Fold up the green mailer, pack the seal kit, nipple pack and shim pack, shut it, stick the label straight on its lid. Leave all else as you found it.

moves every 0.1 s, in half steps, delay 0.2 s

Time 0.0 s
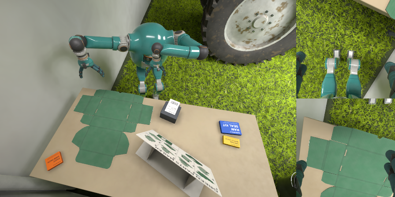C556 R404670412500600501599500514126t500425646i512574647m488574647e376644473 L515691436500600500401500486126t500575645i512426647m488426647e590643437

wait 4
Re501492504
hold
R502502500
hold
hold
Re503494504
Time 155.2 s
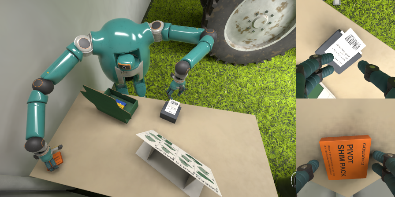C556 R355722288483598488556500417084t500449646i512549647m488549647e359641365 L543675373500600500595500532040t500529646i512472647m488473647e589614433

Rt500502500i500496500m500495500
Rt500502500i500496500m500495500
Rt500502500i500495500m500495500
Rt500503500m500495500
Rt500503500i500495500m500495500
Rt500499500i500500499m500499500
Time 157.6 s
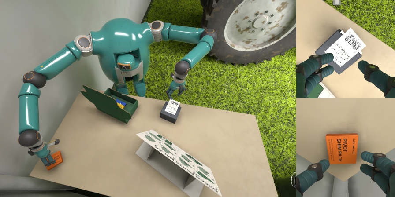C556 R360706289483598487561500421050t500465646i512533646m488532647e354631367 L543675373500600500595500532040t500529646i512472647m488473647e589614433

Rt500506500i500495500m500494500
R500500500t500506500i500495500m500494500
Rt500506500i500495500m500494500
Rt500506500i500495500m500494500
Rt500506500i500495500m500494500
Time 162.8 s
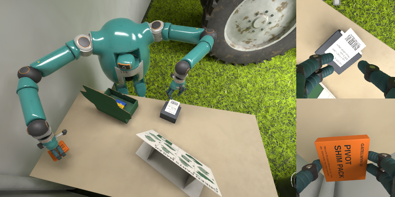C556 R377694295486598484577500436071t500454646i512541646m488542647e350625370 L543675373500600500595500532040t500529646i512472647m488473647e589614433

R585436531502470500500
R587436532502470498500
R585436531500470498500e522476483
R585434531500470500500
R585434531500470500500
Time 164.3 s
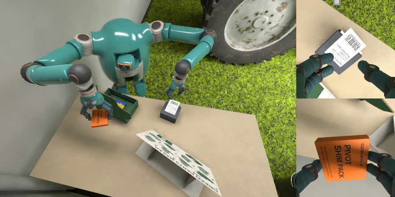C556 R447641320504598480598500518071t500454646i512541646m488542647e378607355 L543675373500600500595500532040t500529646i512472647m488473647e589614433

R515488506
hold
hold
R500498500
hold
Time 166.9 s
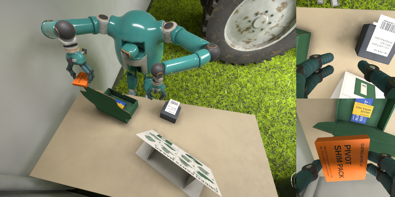C556 R413632373495598480597500476071t500454646i512541646m488542647e368600433 L511675370500600500597500477040t500529646i512472647m488473647e583614397

B483517450
B486514460
B490510470
B494506481
hold
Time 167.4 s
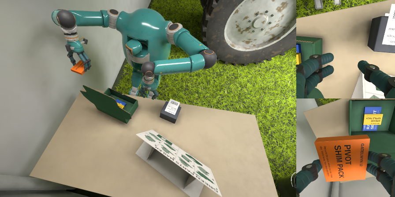C556 R405632395491598481591500458071t500454646i512541646m488542647e373600465 L501675373500600500591500458040t500529646i512472647m488473647e575614385

hold
hold
hold
hold
R533526494
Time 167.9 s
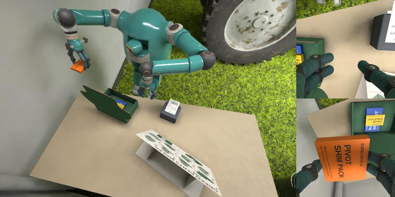C556 R404633397491598481590500456071t500454646i512541646m488542647e374600469 L499675373500600500590500456040t500529646i512472647m488473647e574614383

R564554486
R575566482
R575564482
R577564484
R577564484
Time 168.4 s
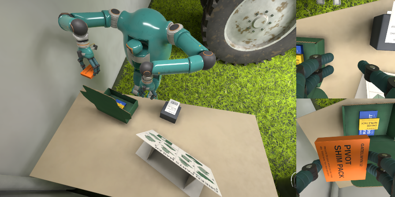C556 R419646394491598482590500456071t500454646i512541646m488542647e378606461 L499675373500600500590500456040t500529646i512472647m488473647e574614383

R575564482
R575562482
R575562484e544524457
R571558485
R544536490
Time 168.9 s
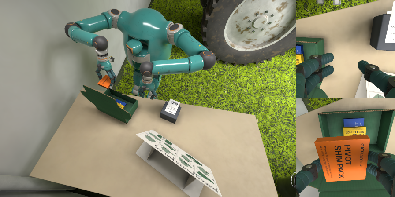C556 R438661390491598482590500456071t500454646i512541646m488542647e386612451 L499675373500600500590500456040t500529646i512472647m488473647e574614383

hold
hold
hold
hold
hold
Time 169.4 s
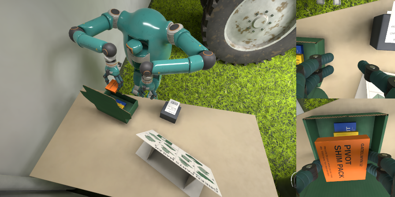C556 R446668388491598481590500456071t500454646i512541646m488542647e393616446 L499675373500600500590500456040t500529646i512472647m488473647e574614383

hold
R498498500
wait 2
R500500500
hold
R497522494
R492564481
R490596472
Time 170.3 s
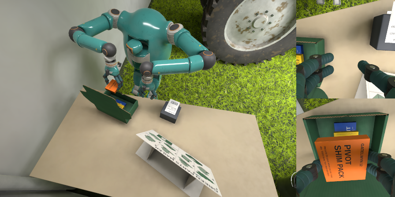C556 R445668388491598481590500456071t500454646i512541646m488542647e392616446 L499675373500600500590500456040t500529646i512472647m488473647e574614383

R488602470
R490600470
R489600474
R492596481e512546498
R495588489
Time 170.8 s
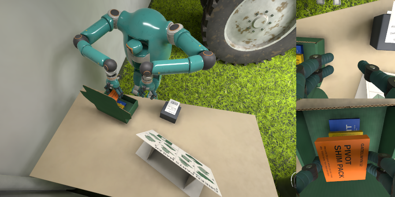C556 R443691381491598482590500456071t500454646i512541646m488542647e395629444 L499675373500600500590500456040t500529646i512472647m488473647e574614383

R499568496
R500544500
R500522500
R500510500
hold
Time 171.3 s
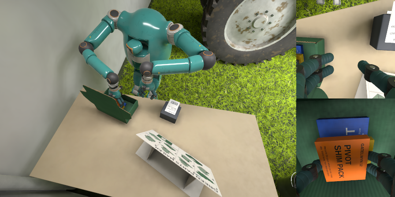C556 R442712379491598482590500456071t500454646i512541646m488542647e398640444 L499675373500600500590500456040t500529646i512472647m488473647e574614383

hold
Rt500504500i500497500m500497500
Rt500499500i500499500m500499500
Rt500498500i500502500m500502500
Rt500498500i500503500m500503500
Rt500497500i500505500m500504500
Rt500493500i500512500m500510500
Ri500514500
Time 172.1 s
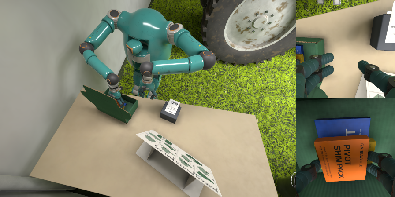C556 R442713379491598481590500456074t500451646i512542646m488543647e398641444 L499675373500600500590500456040t500529646i512472647m488473647e574614383

Rt500497500i500513500
Ri500506500
Ri500499500
Rm500501500
hold
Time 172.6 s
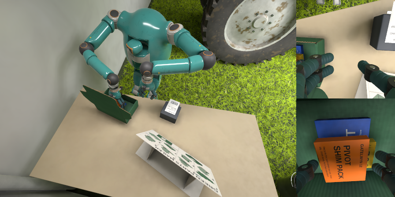C556 R442714379491598481590500456092t500446646i512557646m488553647e398641444 L499675373500600500590500456040t500529646i512472647m488473647e574614383

hold
R501448504
R499398508500496500500t500503500i500495501m500497500 L498498498500504502500t500496500i500504500m500504500
R472390514496472499500t500511500i500487501m500489500 L487490480497528508500t500496499i500503500m500502500
R442414525492446497500i500488500m500489500 L473484460496552516500i500503500m500503500
R426422526490434497500t500508500i500489500m500489500e412452573 L464478451493562519500t500496499i500503499
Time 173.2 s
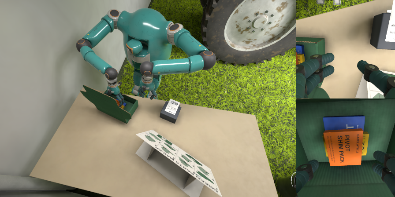C556 R441699380492598480591499459087t500447646i512552647m488552647e395635444 L499674372498600499588501453036t500527646i512474647m488474647e574614383

R424422526490432497500t500505500i500489500m500488500e423452576 L464476449493564519500t500499500i500501500
R426418522490432497500t500504500i500488500m500488500 L466478449493566519500
R428420523490432497500t500505500i500488500m500488500 L466478449493566519500
R426424522490432497500t500511500i500489500m500489500 L466480449493566519500
R423428516490432497500t500512500i500494500m500494500 L464478449491566521500t500501500
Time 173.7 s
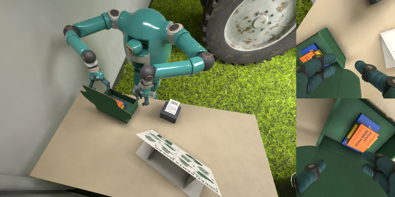C556 R422677386510595471598495519057t500459646i512533647m488533647e375622463 L489668359480598500546509412031t500524645i512476647m488476647e572615382

R419442503490434497500t500512500i500495500m500496500 L464478449491566521500
R413460486490436499500t500503499i500495499m500496499 L466478449493566519500
R409482470492438499500t500504500i500498500m500498500 L468480449494564517500
R411496460492442499500t500503500 L468480453494560517500
R441500470492462499500t500503500i500501500 L478488469494540513500
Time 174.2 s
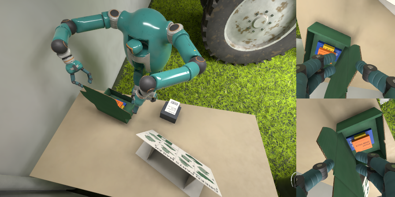C556 R400662387531592475569496572034t500472646i512523647m488524647e368619475 L479662345465593511485506401032t500525645i512476647m488476647e563620380

R477500489496484501500
hold
L502498502500500500500
hold
hold
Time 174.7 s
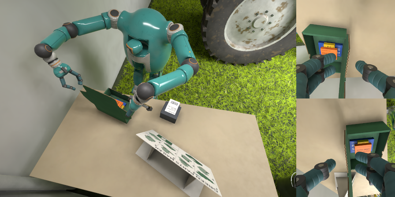C556 R390662383537591480550499587032t500475646i512524647m488524647e371621468 L476659340461591517462501407032t500525645i512476647m488476647e554621378

hold
hold
R508516499t500506500i500495500m500494500 L492516503t500496500i500505500m500505500e498500500
R515534496 L483532506
R517544496t500505500i500495500 L479540507t500496500i500505500m500505500
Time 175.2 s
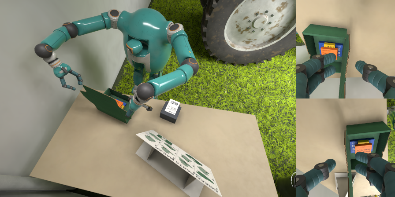C556 R391663382537591479550499586029t500476646i512523647m488522647e371621468 L475660340461591517462501408030t500524645i512477647m488477647e554621378

R517540496t500503499m500497499e498514502 L481540506498500500500t500500501i500501500m500501500
R519540496t500507498i500495499m500495498e500514502 L481540508t500495499i500504499m500504499
R517538496t500504500i500496500m500495500e502516500 L483536508t500497500i500504500m500503500
R510522497t500503500i500495500 L487520504t500495500i500505500m500505500
Rt500503501i500496500m500497501 Lt500496500i500504500
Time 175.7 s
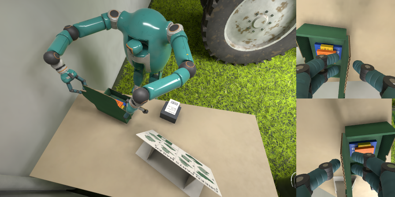C556 R395673382537591480550499586015t500484645i512517646m488516646e371625468 L470670342462591517462501408020t500519645i512482646m488482646e552625378

R502502500t500504500i500495500m500495500 Lt500496500i500505500m500505500
Rt500504500i500495500m500495500 Lt500495500i500505500m500505500
Rt500505500i500495500m500495500 Lt500496500i500505500m500505500
Rt500499500i500495500m500495500 Lt500496500i500505500m500505500
Ri500495500m500495500 Lt500496500i500505500m500500499
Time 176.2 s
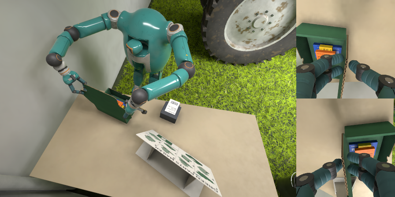C556 R396675381537591480550499586003t500489645i512509647m488509647e372626468 L469672342461591517462501408006t500512645i512490647m488489647e551626378

Rt500505498i500497499m500496498 Lt500496500i500505500m500499500
Rt500517493i500492495m500491495 Lt500497499i500503499m500504499
Rt500525488i500486492m500486492 Lt500488494i500510495m500511496
Rt500524487i500484491m500483491 Lt500480488i500517491m500518492
Ri500482491m500482491 Lt500477486i500518490m500518491
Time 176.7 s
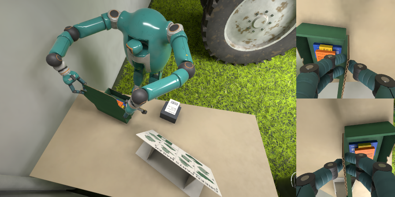C556 R396675381537591480550499586000t500492645i512506646m488506646e372627468 L469672342461591517462501408000t500509645i512494647m488492646e551626378

Li500519490m500519491
R500498502498506500500m500482490 L502498502500496502500
R509500511498526500500 L504500513498474502500m500518491
R517502520496548499500 L505500525496452501500
R523502525494560501500 L504500533496442503500
R527502524494562499500 L501500534495438505500e555484509
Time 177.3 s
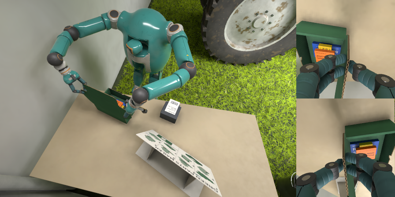C556 R396675382535591476557500582000t500492645i512506646m488506646e370626471 L469672343460591513470500405000t500508644i512495646m488493646e554627378

R529504522494560497500 L499502536495438507500e543480510
R532506520492560499500 L495502538495440507500
R534508519490560499500 L493504537493440509500
R536512517486560498500 L491506539492440511500
R536516517484560500500 L489508539490440515500
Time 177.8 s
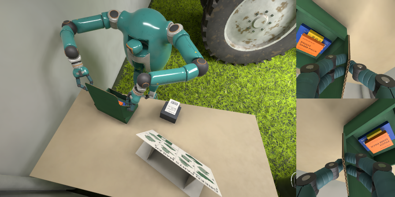C556 R402676388514589456592504538000t500492645i512505646m488506646e364624482 L471673351457589485525496403000t500508645i512495646m488493646e568623381

R536518517482558498500 L489510539488442517500
R536522515480556497500 L487514537487444518500
R535524513476556499500 L485514536487444520500
R535526511474556499500 L485516538485444522500
R533528512474552499500 L487518539483448524500
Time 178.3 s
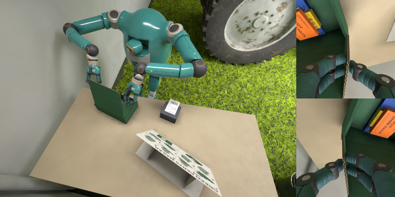C556 R411678393487581442599504484000t500492645i512505645m488506646e366628479 L469676361462581454573495432000t500508645i512495646m488494646e566627380

R526534518476534501500 L495524534481468520500
R517542522477512507500 L506530531480488515500
R511546526479502509500 L510534530478498511500m500515492
R509548523481500510500e507544509 L508538527478502511500
R508550519481500510500e509544507 L507540523478502511500
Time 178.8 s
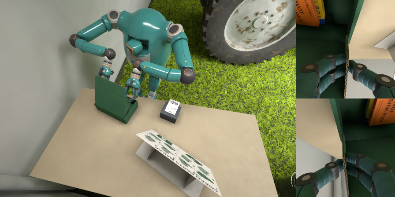C556 R418684397464565433587496450000t500492645i512505646m488506646e372643471 L469682369469565431592504461000t500509645i512495646m488494645e556640380

R508552517480500511500e513548510 L509542521481502510500e500542512
R506554517480500511500 L508542519481502510500e498540516
R504552513483500508500 L504540515481500510500
R501538506491500505500 L503526508i500519489m500514494
L499508504
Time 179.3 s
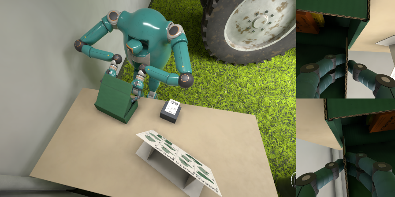C556 R421694403459546421587494452000t500492645i512506646m488506645e375655474 L472692375462547421591506459000t500509645i512494647m488495645e557652384

hold
Ri500482490m500483492
Rt500517491i500486493m500487495
R496508497t500506497i500495498m500495498 L498500500500502500500
R496506497t500499500i500501500m500501500
R496504497t500498500i500502500m500502500
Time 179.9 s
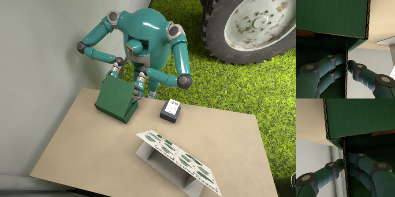C556 R422698404459541419588493452000t500492645i512506646m488506645e376658475 L472696377461542418591506460000t500509645i512494647m488495645e557656385

R498500502506502501500t500501500i500501500m500500499
R507492521522506501500t500500499i500502500m500501500
R513484542542510500500t500498499i500504500m500503500
R502478549551510495500t500487499i500514500m500514500 L500504500
R479474548552506491500t500483500i500518500m500520500
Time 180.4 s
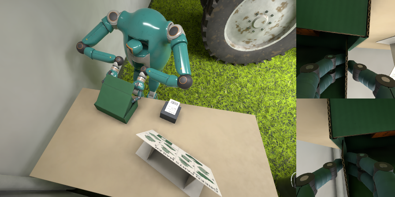C556 R422697406457547423587497450002t500489645i512507646m488508645e376658474 L472695376460541418591506459000t500509645i512494647m488495645e557656385

R448472543550502485500t500487501m500517501
R425470536548500476500t500497501i500505500m500504501
R426458524542496469500t500493501i500508501m500506501
R442446512537494465500t500486500i500515500m500513500 Li500520488m500513494
R471428494530492458500t500485500i500515500m500514500
